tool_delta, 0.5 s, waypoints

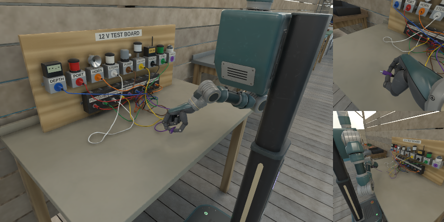R 45 476 731, -19 89 -41, -91 -1 42, 1, tips 18 35 106, 19 56 108, 7 46 62, -10 44 56, -22 42 50. Base. Camera 557, 2 46 89, 100 -5 0

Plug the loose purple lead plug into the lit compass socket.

R500500500500500500499t502515492i502485491m500500500r500500499l500500500 B500500500
